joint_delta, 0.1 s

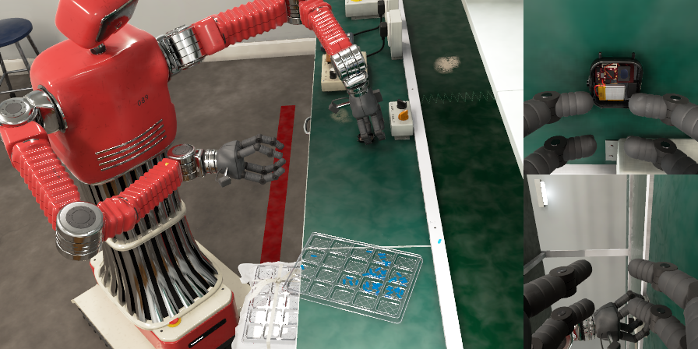R joints 86 11 -101 118 -24 -64 -85, 500 199 112, 71 71 0, 0 0 -100, 28, tips 18 -22 147, 18 22 147, -18 22 146, -18 -22 146. L joints 129 79 -123 106 -103 77 162, 517 520 14, 19 19 -96, -70 72 0, 24, tips 18 20 130, 18 -20 131, -18 -18 130, -18 18 130. Torso joints 245. Camera 1533 -552 1050, -66 44 -61, 63 77 -13

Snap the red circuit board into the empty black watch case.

R500500500500500500500501t500500500i500501500m500500500r500500500 L502499503499502504498499t500500500i500500500m500499500r500500500
